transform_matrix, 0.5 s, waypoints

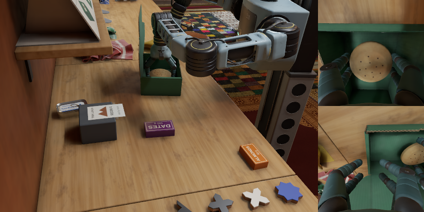R 426 -134 929, 34 0 -94, 2 100 0, 37, tips 19 -26 131, 19 27 131, -19 26 131, -19 -27 131. L 444 25 858, -1 0 -100, 100 -1 -1, 86, tips 19 51 132, 19 -51 132, -19 -51 132, -19 51 132. Base. Camera 486 1124 1396, -3 -85 -53, -100 2 3
right matrix: -0.939 0.017 0.344 0.426 0.017 1.000 -0.004 -0.134 -0.344 0.002 -0.939 0.929; gripper: 0.037; thumb: 0.019 -0.026 0.131; index: 0.019 0.027 0.131; middle: -0.019 0.026 0.131; ring: -0.019 -0.027 0.131
left matrix: 0.011 1.000 -0.006 0.444 1.000 -0.011 0.000 0.025 0.000 -0.006 -1.000 0.858; gripper: 0.086; thumb: 0.019 0.051 0.132; index: 0.019 -0.051 0.132; middle: -0.019 -0.051 0.132; ring: -0.019 0.051 0.132
base: 0.000 0.000 0.000

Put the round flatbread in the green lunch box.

right matrix: -0.939 0.017 0.344 0.426 0.016 1.000 -0.004 -0.134 -0.344 0.001 -0.939 0.929; thumb: 0.019 -0.027 0.131; middle: -0.019 0.027 0.131
left matrix: 0.010 1.000 -0.002 0.444 1.000 -0.010 -0.002 0.025 -0.002 -0.002 -1.000 0.818; gripper: 0.071; thumb: 0.019 0.049 0.132; index: 0.019 -0.046 0.133; middle: -0.019 -0.046 0.133; ring: -0.019 0.046 0.133
